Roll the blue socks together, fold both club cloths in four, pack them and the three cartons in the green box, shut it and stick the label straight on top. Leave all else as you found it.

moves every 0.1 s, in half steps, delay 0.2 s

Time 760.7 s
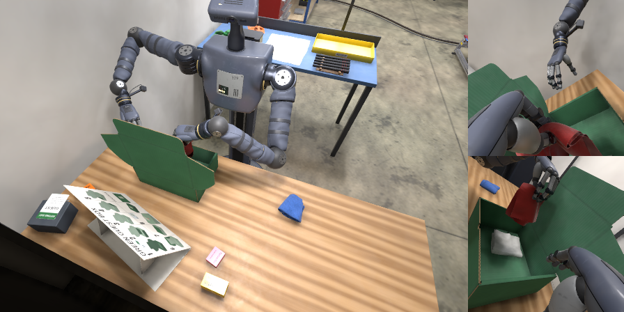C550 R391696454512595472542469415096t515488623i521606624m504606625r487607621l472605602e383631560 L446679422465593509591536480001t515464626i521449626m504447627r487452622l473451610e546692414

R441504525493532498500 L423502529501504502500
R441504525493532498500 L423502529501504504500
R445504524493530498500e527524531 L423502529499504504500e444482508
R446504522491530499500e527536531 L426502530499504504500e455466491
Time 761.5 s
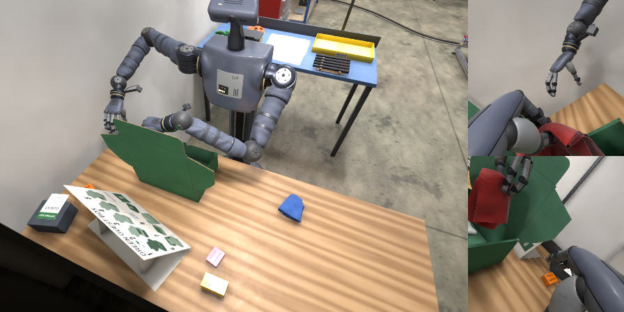C550 R367698462500591458501458409096t515488623i521606624m504606625r487607621l472605602e393637572 L414680434462592511588539474001t515464626i521449626m504447627r487452622l473451610e523684415

R465506497492530502500 L447508517501504504500e469454489
R465508497492530502500 L447508517501502504500e467454494
R463506495492532502500 L445508518501502504500e464454499
R465508495492532502500e485490486 L447510517501504504500e461456504
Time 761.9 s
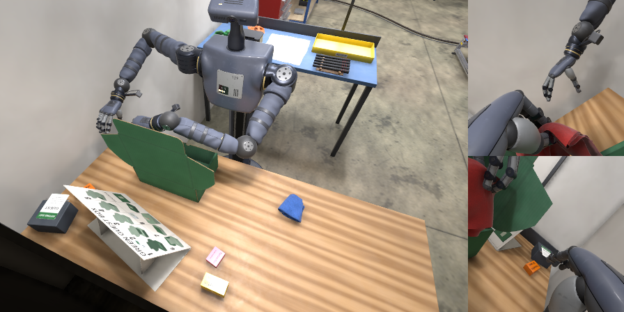C550 R358699461488588454480453414096t515488623i521606624m504606625r487607621l472605602e393638572 L401682438461591513586541471001t515464626i521449626m504447627r487452622l473451610e516673412

R469508495494526502500 L454508515501504504500e465460507
R477504495494520502500 L464506512e471466507
R485502499496514501500 L477504507e481480506
R496500499 L492500502501500502500e492494502
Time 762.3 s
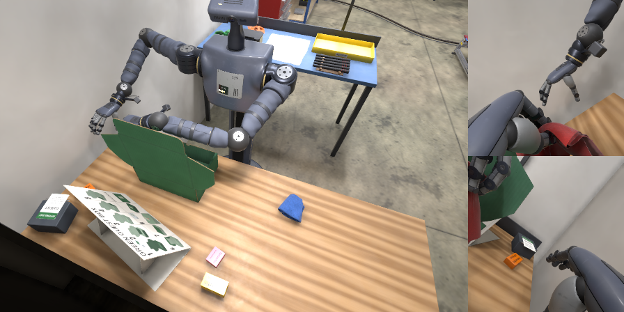C550 R349701460477585453462448424096t515488623i521606624m504606625r487607621l472605602e390636569 L389684442459590515585543469001t515464626i521449626m504447627r487452622l473451610e506662413

hold
hold
hold
hold
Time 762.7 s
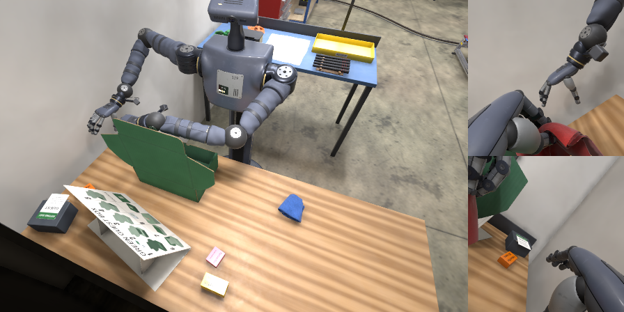C550 R348701460475585453460447425096t515488623i521606624m504606625r487607621l472605602e390636569 L388684442459590515584544470001t515464626i521449626m504447627r487452622l473451610e505661413

hold
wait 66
L500510500
L501524497501500502500e503500497
L501538496501500504500e507504496
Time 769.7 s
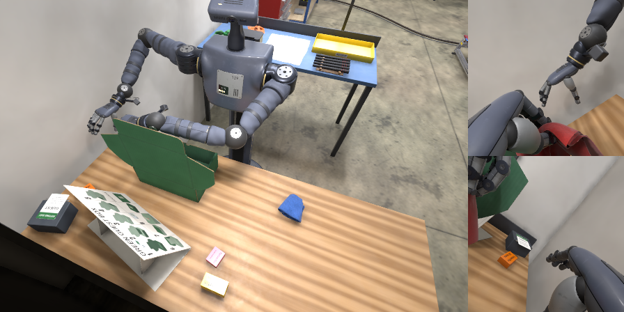C550 R348701460475585453460447425096t515488623i521606624m504606625r487607621l472605602e390636569 L388685442459590515584544470001t515464626i521449626m504447627r487452622l473451610e506661413

L503544491501500504500e510510497
L513544489502500506500e518516492
L524538484502502508500e529520486
L536530480502502508500e537528484
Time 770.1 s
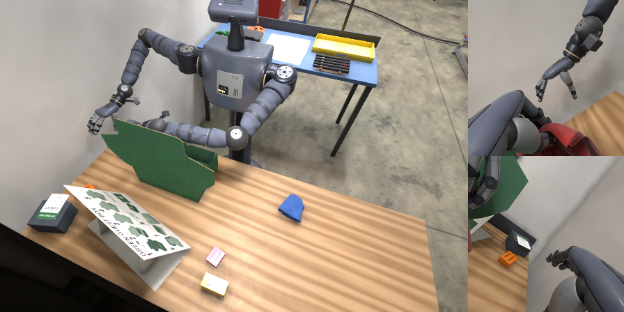C550 R348701460475585453460447425096t515488623i521606624m504606625r487607621l472605602e390636569 L389693441457589516583546470001t515464626i521449626m504447627r487452622l473451610e508663412

L541522478502502508500e544526481
L543520476502502508500e546518479
L541522476504502505500
L539526479503500503500
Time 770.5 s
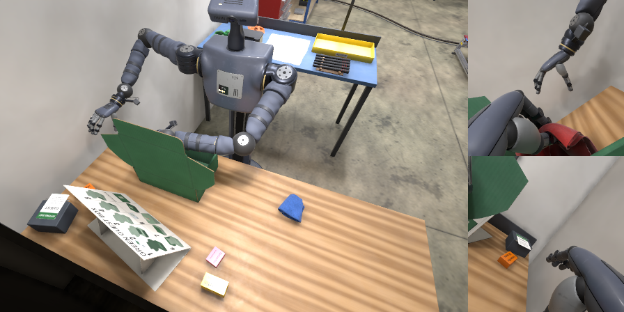C550 R348701460475585453460447425096t515488623i521606624m504606625r487607621l472605602e390636569 L395699437452586518580551470001t515464626i521449626m504447627r487452622l473451610e515667409

L536530482501500504500
L534532481
L534536481501502502500
L532538481
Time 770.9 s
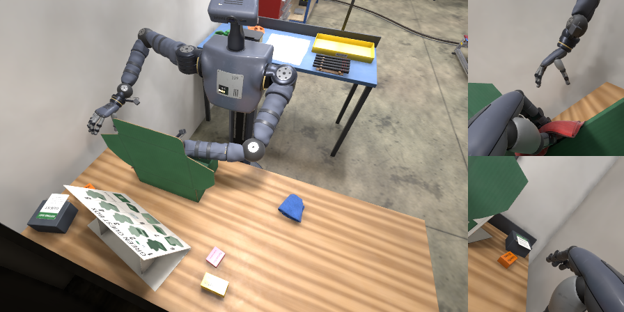C550 R348701460475585453460447425096t515488623i521606624m504606625r487607621l472605602e390636569 L404705432449584519578555470001t515464626i521449626m504447627r487452622l473451610e527675407

L530538482
L529538484499500498500
L527538487499498496500
L527540487498500494500
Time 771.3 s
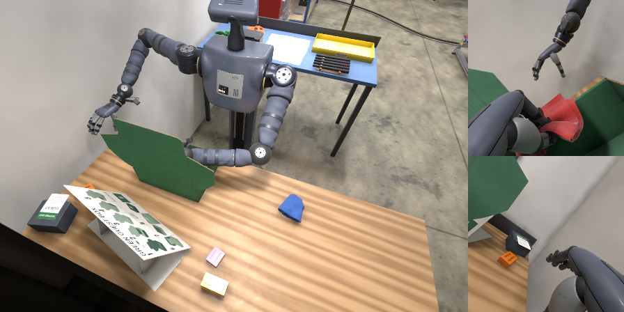C550 R348701460475585453460447425096t515488623i521606624m504606625r487607621l472605602e390636569 L411714428448583520578555470001t515464626i521449626m504447627r487452622l473451610e533682409

L527540487498500492500
L525538488497500490500
L527538487496500487500
L530538488495500485500
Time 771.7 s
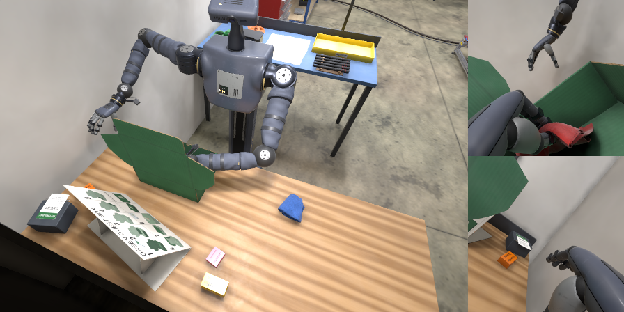C550 R348701460475585453460447425096t515488623i521606624m504606625r487607621l472605602e390636569 L417723425452586518580551469001t515464626i521449626m504447627r487452622l473451610e537684409

L530534488495500485500
L524526490494500487500
L518516492495500491500
L511508496498500494500
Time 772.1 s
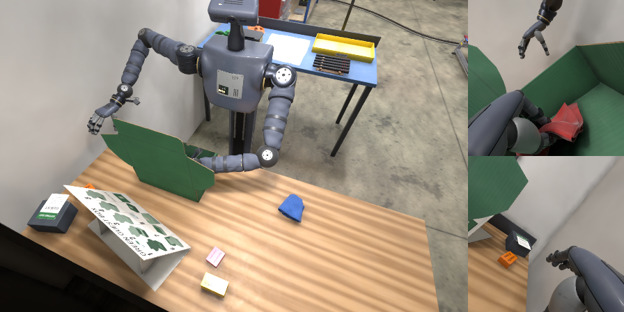C550 R348701460475585453460447425096t515488623i521606624m504606625r487607621l472605602e390636569 L424731422462591515585541468001t515464626i521449626m504447627r487452622l473451610e540681406

hold
hold
hold
hold
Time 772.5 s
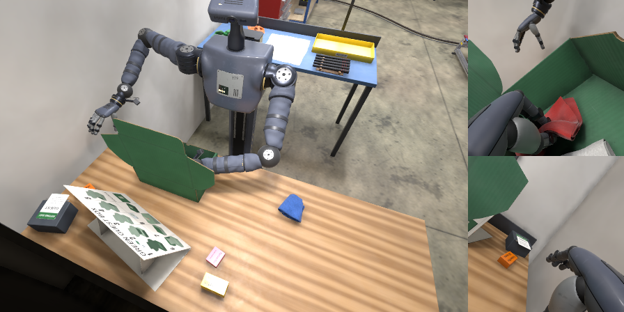C550 R348701460475585453460447425096t515488623i521606624m504606625r487607621l472605602e390636569 L426732422465593513587537467001t515464626i521449626m504447627r487452622l473451610e540680406

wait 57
L502500499499500498500t502480493m500506497l499500500
L506498498498500494500t501489496i500502499m500499498r499493501l499495500
L508496498498500494500t501504498i501488501m500488499r499482502l497483501
L508496498498500494500t500513499i500480500m501487499r500481500l499479500
L508496498498500494500t501517499i500481499m501487499r500481500l501481500
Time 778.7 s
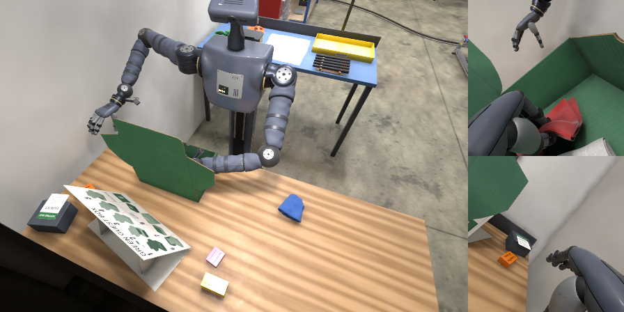C550 R348701460475585453460447425096t515488623i521606624m504606625r487607621l472605602e390636569 L427732421467594513588535467002t514464626i521449626m503445626r487449622l472449610e540679405

L508496498498500494500t500513500i500485499m500490500r501490499l502490499
L506498498498500492500t500505499i500495499l501495499
L506498498496500493500t500501500
L506496498498500494500
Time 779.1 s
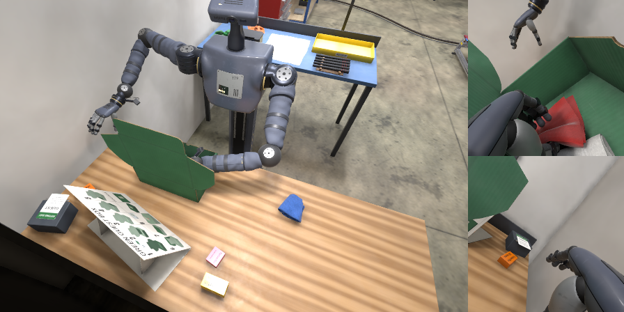C550 R348701460475585453460447425096t515488623i521606624m504606625r487607621l472605602e390636569 L429732421472595511589530466035t515479624i521427626m504429625r487428622l472427609e540675402

L509496495498500494500
L515494495497500490500
L519490494496500489500
L519484494494500489500
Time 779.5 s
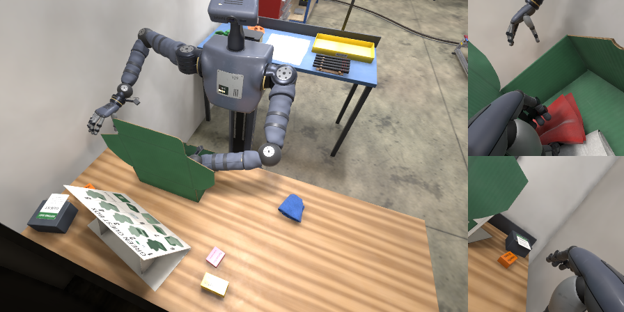C550 R348701460475585453460447425096t515488623i521606624m504606625r487607621l472605602e390636569 L430731420477597509590525466036t515479624i521428625m504428625r487428622l472426609e540673401

L518480496494500487500
L514472498497500490500
L509472501498502494500
L504482501
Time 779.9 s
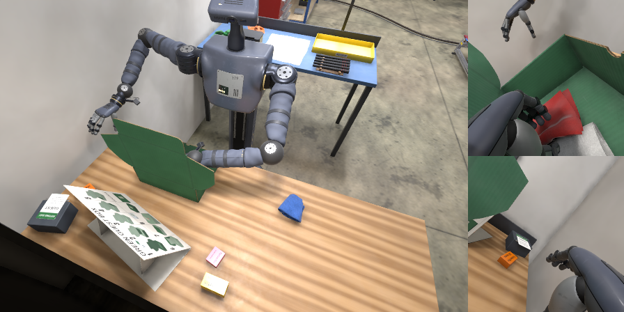C550 R348701460475585453460447425096t515488623i521606624m504606625r487607621l472605602e390636569 L435726419486599505592515465036t515479624i521428625m504428625r487428622l472426609e540664398

hold
hold
hold
hold
hold
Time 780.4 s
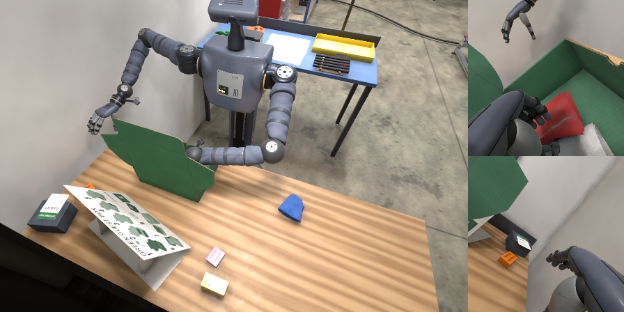C550 R348701460475585453460447425096t515488623i521606624m504606625r487607621l472605602e390636569 L436724419487599505592514464036t515479624i521428625m504428625r487428622l472426609e540663397

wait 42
L492500502499500498500t500502500i500498500m500498500r500497500l500497500
L483504506499500496500t500507500i500493500m500493500r500492500l501493500
L473506507498500494500m500493500
L466508507498500492500l500495500
L463508508498500492500
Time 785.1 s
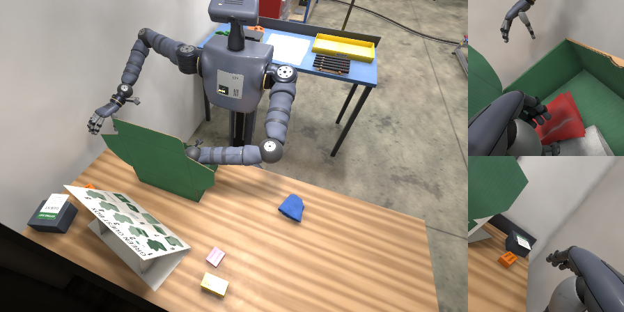C550 R349701460475585453460447425096t515488623i521606624m504606625r487607621l472605602e390636569 L433725419489599504593512464043t515482624i521424625m504424625r487423622l472422609e536663398

L463510508496500493500
L468516506496500495500
L474524504498498494500
L482530504499500496500e475524521
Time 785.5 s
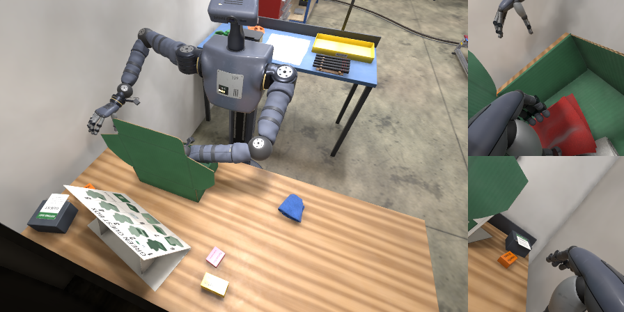C550 R348701460475585453460447425096t515488623i521606624m504606625r487607621l472605602e390636569 L425727421494600502593506464049t515485624i521421625m504421625r487420622l472418609e525663402

L488534502497500499500e486538523
L496530499497500499500e493534519
L500520500e498524513
L500512500
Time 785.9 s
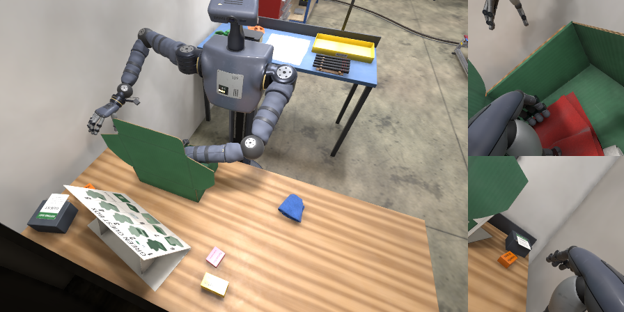C550 R348701460475585453460447425096t515488623i521606624m504606625r487607621l472605602e390636569 L422734422497600501593503464049t515485624i521421625m504421625r487420622l472418609e521669406

hold
hold
hold
Lt501502500
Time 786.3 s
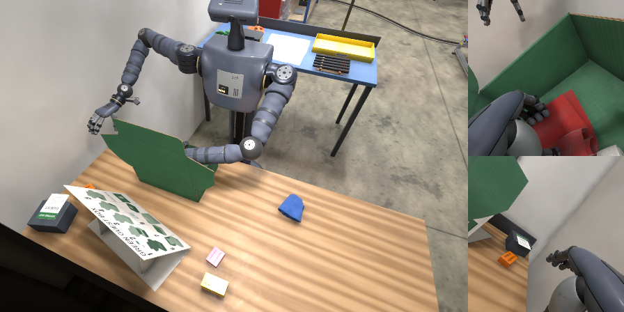C550 R348701460475585453460447425096t515488623i521606624m504606625r487607621l472605602e390636569 L421736421498600501593502464049t515485624i521421625m504421625r487420622l472418609e521671407

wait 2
L497500503t501507500i500495500m500495500r500495500l500495500
L492500507t501508500
L486500509t501509500
L485502511i500498500
L485500511
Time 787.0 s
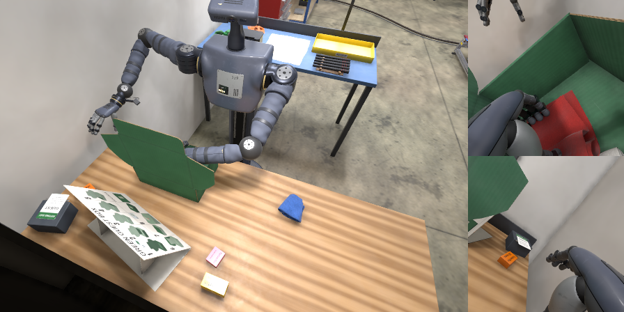C550 R348701460475585453460447425096t515488623i521606624m504606625r487607621l472605602e390636569 L420736422498600501593502464058t515490624i521417625m504417625r487416622l472414609e520671408

L486500509
L487498506t500499500
L491500505t500497500
Lt500496500
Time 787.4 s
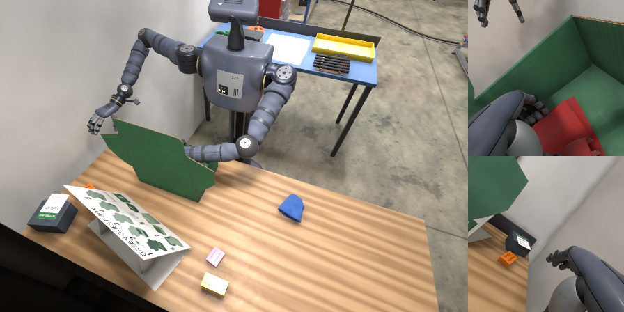C550 R348701460475585453460447425096t515488623i521606624m504606625r487607621l472605602e390636569 L417736425498600501593502464064t515495624i521416625m504416625r487415622l472413609e517671410

hold
Lt500496500
hold
hold
Lt499498501
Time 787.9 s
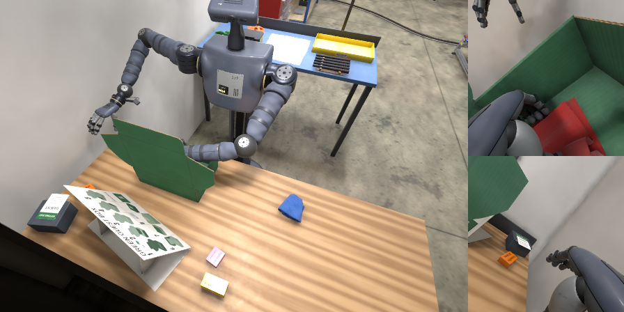C550 R348701460475585453460447425096t515488623i521606624m504606625r487607621l472605602e390636569 L416736425498600501593502464060t515491624i521416625m504416625r487415622l472413609e516671410

hold
L502492499t499506501i500493500m500493500r500493500l500495499
L504478499t500517499i500485500m500484500r500485500l501489497
L510462499t500523498i500482500m500479500r500483500l500485494
L523448499500498500500t501516498
L533438498501496502500i500494499r500492499l499492496
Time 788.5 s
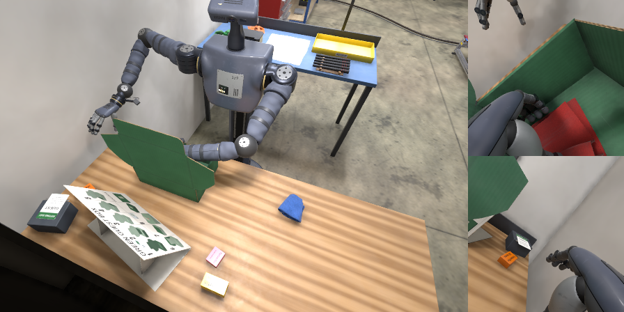C550 R348701460475585453460447425096t515488623i521606624m504606625r487607621l472605602e390636569 L417733425497600501593503464080t515500625i521405625m504406626r487405622l472406607e518668408

L539438498503496501500i500497499r500495499l500497498
L543440497503496501500l500498499
L544442499503496501500r500498500e548482474
L546446498e549522490
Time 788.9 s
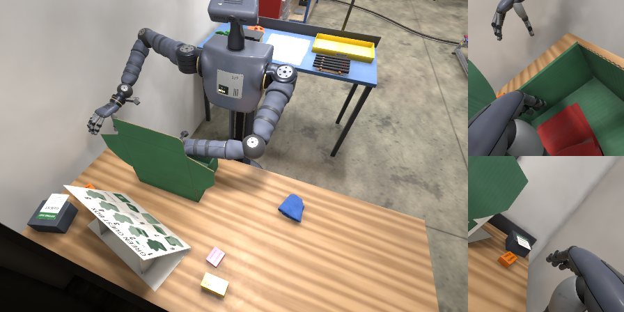C550 R348701460475585453460447425096t515488623i521606624m504606625r487607621l472605602e390636569 L423721425496600501594504466096t515512623i521397625m504394625r487395622l472396602e524663402

L549450495500496500500e552554504
L557460488500496500500e553554508
L562468482e558534502
L565474479499498498500e556516497
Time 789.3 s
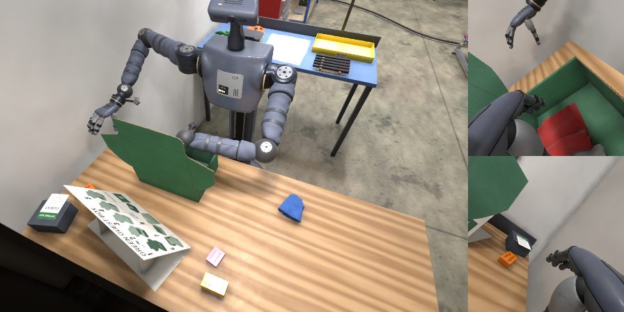C550 R348701460475585453460447425096t515488623i521606624m504606625r487607621l472605602e390636569 L433709424495600501595505469096t515512623i521395624m504394625r487393621l472395602e536667400

L565476481e557504494
L563476482501498497500e557498494
L563476482501498497500
L560478483501498497500
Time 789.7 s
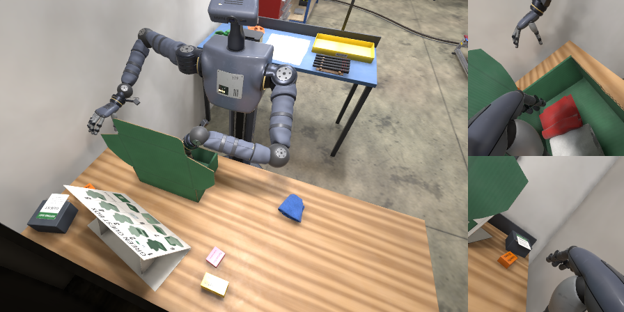C550 R348701460475585453460447425096t515488623i521606624m504606625r487607621l472605602e390636569 L449702419495600501596505471096t515512623i521395624m504394625r487393622l472395602e552671399

L546482487
L529488491
L511496496499500498500
hold
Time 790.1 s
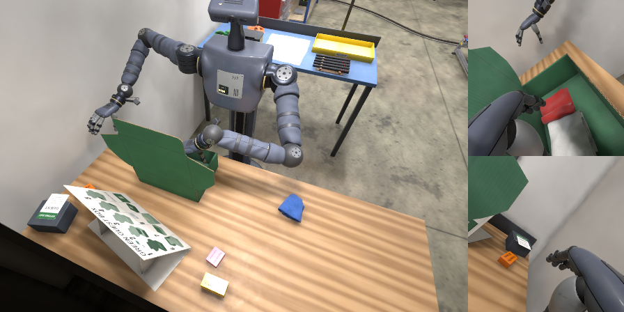C550 R349701460475585453460447425096t515488623i521606624m504606625r487607621l472605602e390636569 L461697416496600501596504472096t515512623i521395624m504394625r487393622l472395602e562670398

hold
hold
hold
hold
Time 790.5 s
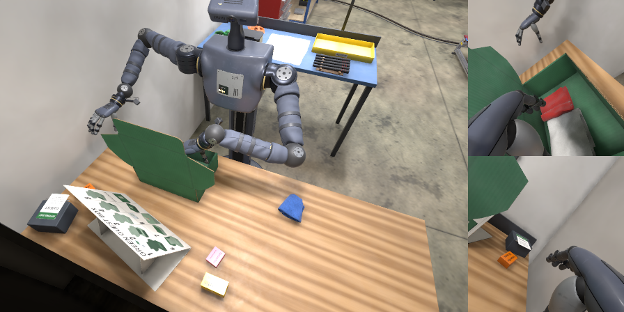C550 R349701460475585453460447425096t515488623i521606624m504606625r487607621l472605602e390636569 L461697416497600501596503472096t515512623i521395624m504394625r487393622l472395602e561669398

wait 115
L490506503t500496501i500504501m500504500r500504500l500503502
L478512505t500489501i500512501m500512500r500512500l500509505
L466518507i500512500m500512500r500512500
L458522507500502500500t500487500i500508499m500512500r500512500l501509504
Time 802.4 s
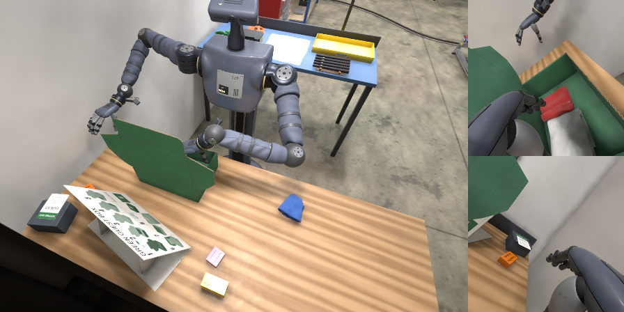C550 R349701460475585453460447425096t515488623i521606624m504606625r487607621l472605602e390636569 L460697416497600501596503472096t515512623i521396625m504395625r487394622l472396602e561670398

L454524507t499488500i500508499m500512500r500512500l501510503
L452526507t499487500i500512500m500512500r500512500l500510502
L454526508t500487500i500513500m500512500r500512500l500508501
L454524508501502502500t500496500i500501500m501500500r500505500l500505500
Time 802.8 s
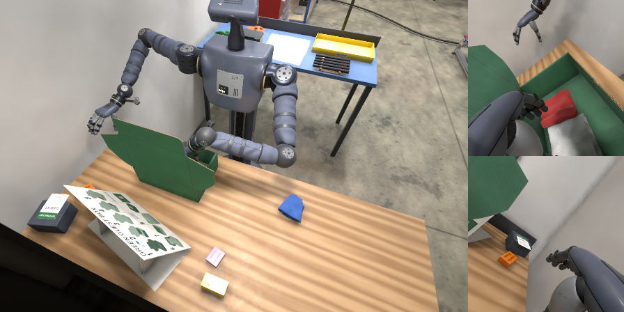C550 R348701460475585453460447425096t515488623i521606624m504606625r487607621l472605602e390636569 L450703417497600501596503471067t515494624i521412625m504412625r487412622l473410609e550673400

L454524508t501493500i500501500m500501500r500505500l500506500
L454524508498502501500t500497500i500503500m500504500r500503500
L452524509t500498500i500504500m500503500
L454526507t500494499i500506499m500504499
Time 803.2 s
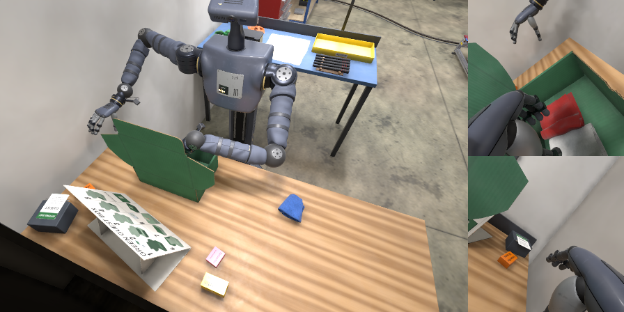C550 R348701460475585453460447425096t515488623i521606624m504606625r487607621l472605602e390636569 L440709419497600502595503470052t515485624i521418625m504418625r487421622l473419609e540675403

L461532504500502500500t500499500i500501500m500501500
L466538500t500494500i500503500m500502500
L470544497500502500500t500503500i500499500
L473546496
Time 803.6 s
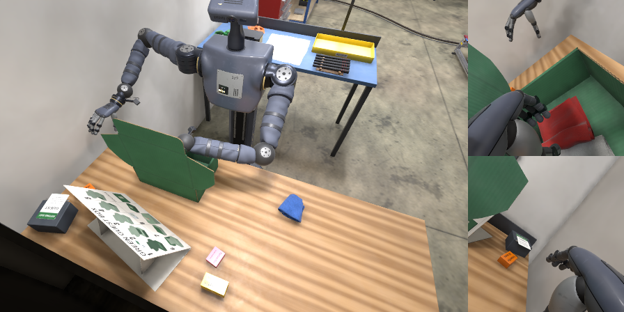C550 R348701460475585453460447425096t515488623i521606624m504606625r487607621l472605602e390636569 L430715420498600501595503469043t515481624i521423625m504422625r487422622l472420609e531677406

L475546495498502501500i500499500e477506514
L477546495
L484548495
L489550499499500498500e487508513
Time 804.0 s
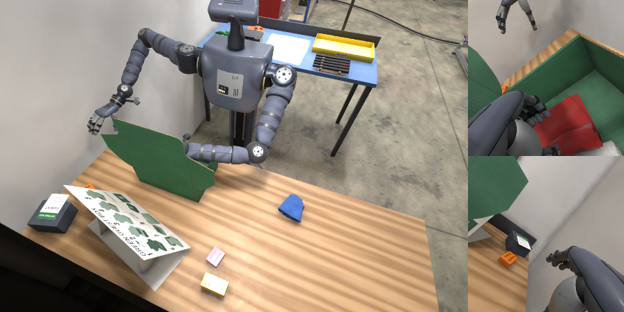C550 R348701460475585453460447425096t515488623i521606624m504606625r487607621l472605602e390636569 L425724420498600501595502468045t515483624i521423625m504423625r487422622l472420609e527678409

L494540500e489500506
L497528499e496498501
L500516500e500498500
Lt500500501
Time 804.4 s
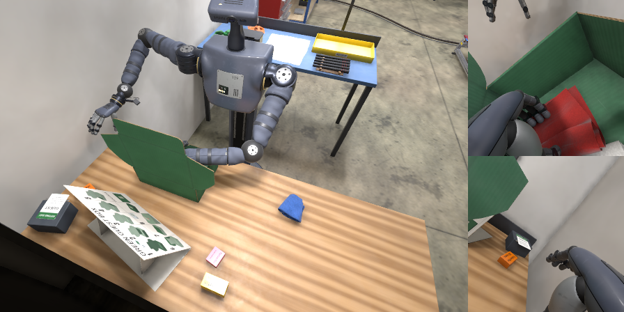C550 R348701460475585453460447425096t515488623i521606624m504606625r487607621l472605602e390636569 L422734419499600501595501467045t515483624i521423625m504423625r487422622l472420609e523680412

hold
Lt501500501
hold
hold
hold
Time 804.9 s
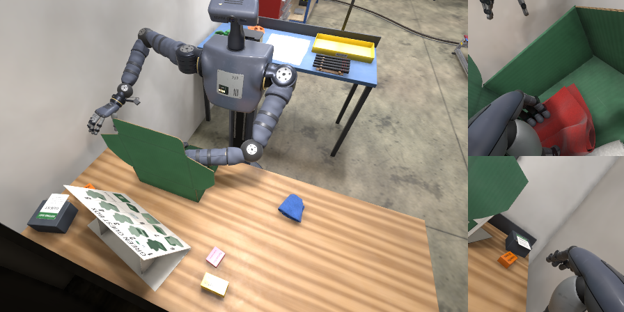C550 R349701460475585453460447425096t515488623i521606624m504606625r487607621l472605602e390636569 L422736419499600500595501467045t514483625i521423625m504423625r487422622l472420609e523679412

L499504503t501502500i500497500m500497500r500498500l500498500
L497504503t502512500i500489500m500489500r500489500l500490500e497492497
L495504504t502522499i500482500m500482500r500483500l500486498e496488495
L493504504t502524498i500484500m500484500r500485500e495490497
L495504504t502522498i500488500m500488500e496496499
L495502504t502514498m500492500r500497500e497500503
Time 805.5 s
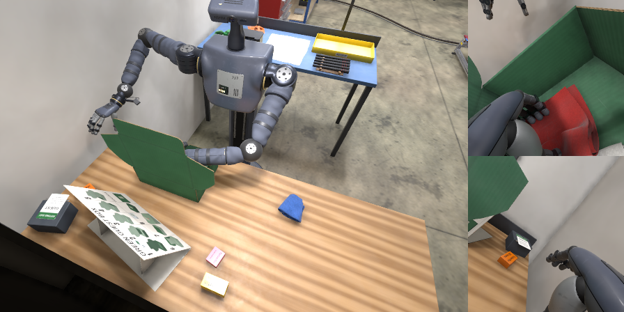C550 R348701460475585453460447425096t515488623i521606624m504606625r487607621l472605602e390636569 L421736420499600500595501467069t515495625i521410625m504411625r487410622l472409608e521677411

L495502504i500499500e495500504
L495502504t500500501m500499500r500502500l500499500
L495500504t499489502i500504500m500504500r500505500l500502501
L493500504t499481503i500506501m500506500l500502501
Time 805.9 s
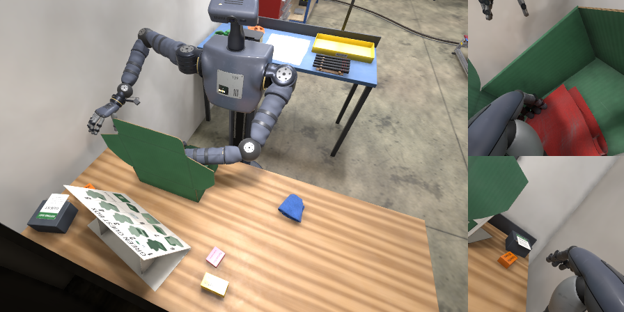C550 R349701460475585453460447425096t515488623i521606624m504606625r487607621l472605602e390636569 L419736420499600501595501467094t516512623i521402625m504402625r487405622l472406607e520677411

L493502504t500481502i500506501m500506500
L493502504t500487501
L497500503i500503500m500504500r500502500l500502501
Lt500498500r500503500l500503501
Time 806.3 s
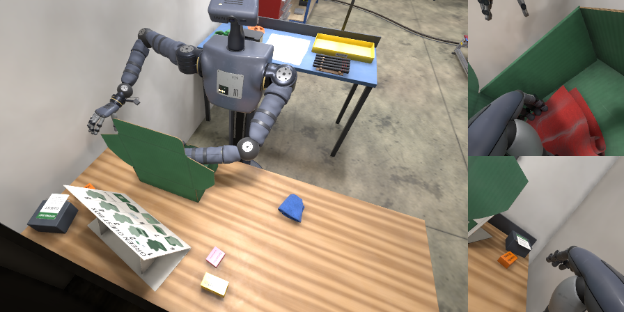C550 R348701460475585453460447425096t515488623i521606624m504606625r487607621l472605602e390636569 L418736421499600501595501468072t515495626i521409626m504408625r487409622l472408608e518677412

Lt500502499i500500499
Lt500504499r500503500l500502501
Lt500504499r500503500l500502500
Li500501500m500502500r500504500l500503500
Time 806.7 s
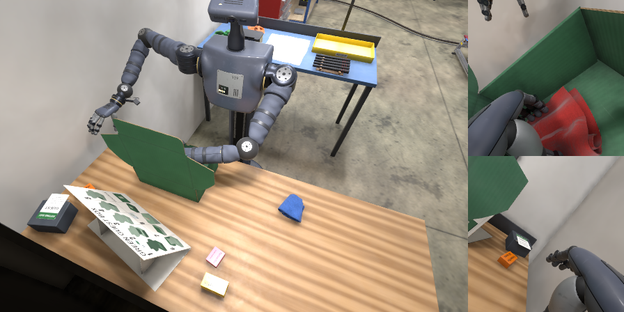C550 R348701460475585453460447425096t515488623i521606624m504606625r487607621l472605602e390636569 L417736421499600501595501467067t515492625i521410626m504410625r487412622l472411609e518677412

hold
Ll500501500
L502502499m500502500l500501500
hold
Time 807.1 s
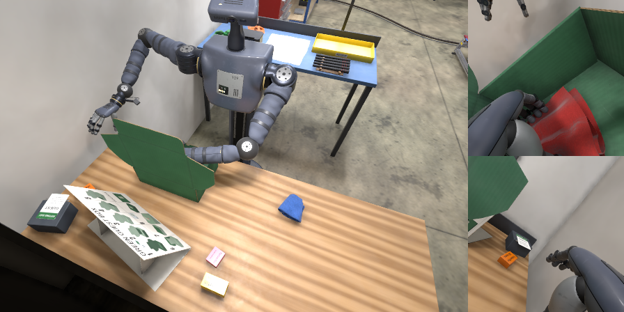C550 R348701460475585453460447425096t515488623i521606624m504606625r487607621l472605602e390636569 L417736421499600501595501467070t515496625i521411625m504411625r487416622l472414609e518677412

Lt500501500
hold
L502500499500500500500
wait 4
L503490501
L504476501
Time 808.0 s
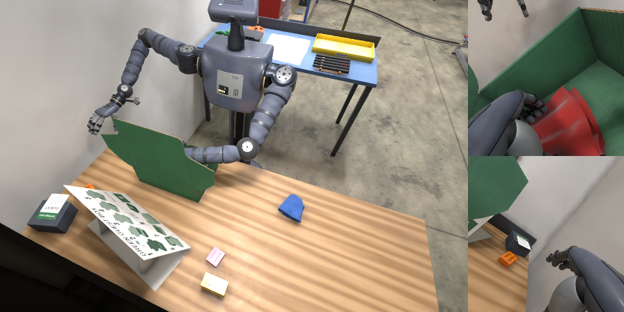C550 R348701460475585453460447425096t515488623i521606624m504606625r487607621l472605602e390636569 L418736421498600501595502467070t515496625i521411625m504412625r487416622l472415609e519677412

L509462501501498502500i500499500
L516452503t500503500i500496500m500494500r500490500l500493499
L526452502501498504500t500505500i500494500m500492500r500488500l501491498
L530454503502496506500l501493498
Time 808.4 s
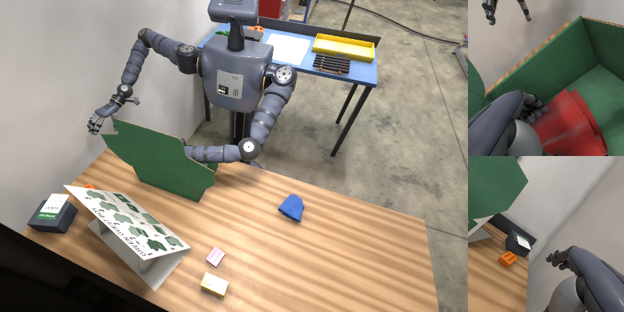C550 R348701460475585453460447425096t515488623i521606624m504606625r487607621l472605602e390636569 L419730422498600501595502468070t515497625i521411626m504413625r487416622l472414609e522674409

L534456502502496506500l500495498
L534458502502496506500
L528468502503496503500
L518478503503498501500
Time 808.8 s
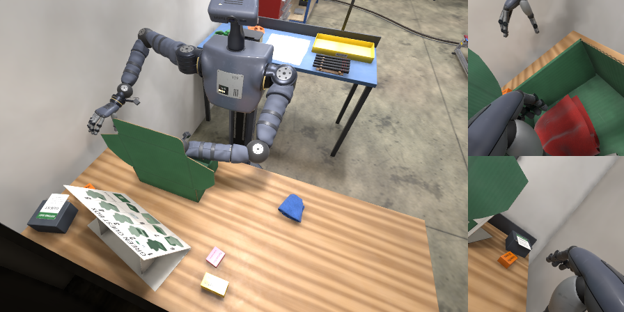C550 R348701460475585453460447425096t515488623i521606624m504606625r487607621l472605602e390636569 L426720422493600501595507471081t515501625i521405626m504405625r487404622l473406607e532672404

L509488501
hold
hold
hold
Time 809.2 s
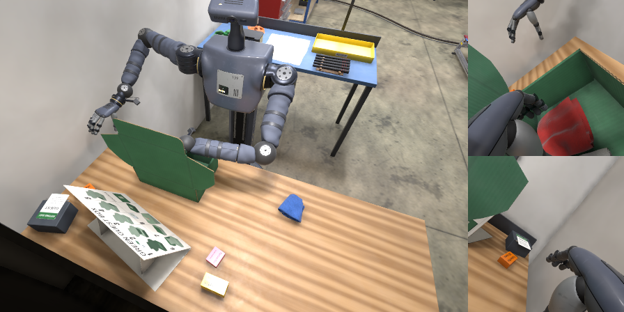C550 R348701460475585453460447425096t515488623i521606624m504606625r487607621l472605602e390636569 L429716423492600502596508472081t515502625i521405626m504405625r487404622l472403606e534672402

hold
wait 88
R499498496504496501500t500509501i500492501m500496500r500495500l500497502 L514486498501500502500t500505500i500495500m500495500r500495500l500497498
R498494492508490499500t500510501i500486501m500488500r500488500l500491505 L532470496t500511498i500489498m500489500r500489500l500492496e533500491
R496490489510484499500t500509501i500493501r500488500 L550454492i500490499e548508493
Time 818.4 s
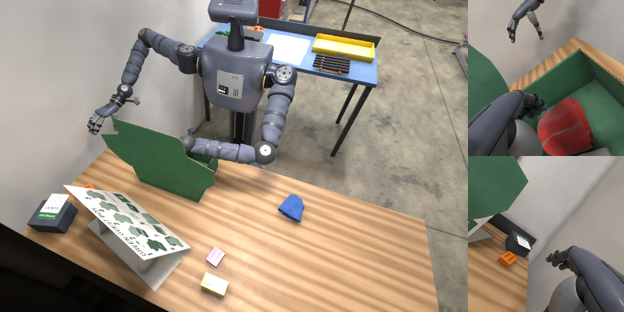C550 R348701460476585454461448424096t515490623i521604625m504606625r487606621l472604602e389635568 L430715422492600503596509472084t515503625i521404626m504404625r487403622l472403606e536671402

R496488487515480500500t500507500i500495500m500490500r500495500l500492504 L564446490501500502500e557512494
R497490484517478501500i500498500r500496500 L570444488e563508494
R497492484515480500500t500506501i500496500m500501500 L573448485e565496492
R496492487513482500500t500501500m500499500 L580462481
